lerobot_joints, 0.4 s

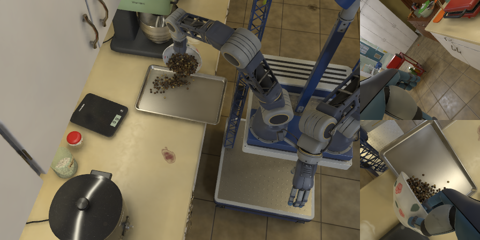R joints 76 26 -48 98 8 58 -125, -44 -548 204, -77 -1 -63, 63 1 -77, 0, tips 14 34 104, 18 45 106, 3 45 105, -10 47 102. L joints -37 0 1 99 -27 54 49, 589 -99 349, 0 0 -100, -100 0 0, 81, tips 13 10 103, 18 -89 104, 3 -89 105, -11 -90 102. Torso joints 560. Camera 1013 -343 1341, -51 -11 -86, -20 98 -1
{"right_j1.pos": 75.6, "right_j2.pos": 25.6, "right_j3.pos": -48.2, "right_j4.pos": 97.7, "right_j5.pos": 8.3, "right_j6.pos": 57.6, "right_j7.pos": -124.6, "right_grip.pos": 0, "right_thumb_x.pos": 14.2, "right_thumb_y.pos": 34.5, "right_thumb_z.pos": 103.8, "right_index_x.pos": 18.1, "right_index_y.pos": 44.8, "right_index_z.pos": 106.0, "right_middle_x.pos": 3.3, "right_middle_y.pos": 44.6, "right_middle_z.pos": 104.6, "right_ring_x.pos": -10.1, "right_ring_y.pos": 47.5, "right_ring_z.pos": 101.6, "left_j1.pos": -36.8, "left_j2.pos": -0.1, "left_j3.pos": 1.2, "left_j4.pos": 99.0, "left_j5.pos": -27.4, "left_j6.pos": 53.8, "left_j7.pos": 49.0, "left_grip.pos": 100, "left_thumb_x.pos": 12.6, "left_thumb_y.pos": 10.3, "left_thumb_z.pos": 103.3, "left_index_x.pos": 17.8, "left_index_y.pos": -89.0, "left_index_z.pos": 104.3, "left_middle_x.pos": 3.4, "left_middle_y.pos": -89.5, "left_middle_z.pos": 105.3, "left_ring_x.pos": -10.6, "left_ring_y.pos": -90.1, "left_ring_z.pos": 102.1, "t1.pos": 559.7}

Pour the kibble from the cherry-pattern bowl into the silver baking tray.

{"right_j1.pos": 61.2, "right_j2.pos": 16.9, "right_j3.pos": -58.2, "right_j4.pos": 111.1, "right_j5.pos": -2.6, "right_j6.pos": 51.0, "right_j7.pos": -116.4, "right_grip.pos": 0, "right_thumb_x.pos": 18.6, "right_thumb_y.pos": 65.8, "right_thumb_z.pos": 85.3, "right_index_x.pos": 15.1, "right_index_y.pos": 20.2, "right_index_z.pos": 93.0, "right_middle_x.pos": 3.9, "right_middle_y.pos": 36.9, "right_middle_z.pos": 100.4, "right_ring_x.pos": -10.1, "right_ring_y.pos": 43.5, "right_ring_z.pos": 100.6, "left_j1.pos": -36.8, "left_j2.pos": -0.1, "left_j3.pos": 1.2, "left_j4.pos": 99.0, "left_j5.pos": -27.3, "left_j6.pos": 53.8, "left_j7.pos": 49.0, "left_grip.pos": 100, "left_thumb_x.pos": 12.6, "left_thumb_y.pos": 10.3, "left_thumb_z.pos": 103.3, "left_index_x.pos": 17.8, "left_index_y.pos": -89.0, "left_index_z.pos": 104.3, "left_middle_x.pos": 3.4, "left_middle_y.pos": -89.5, "left_middle_z.pos": 105.3, "left_ring_x.pos": -10.6, "left_ring_y.pos": -90.1, "left_ring_z.pos": 102.1, "t1.pos": 559.4}
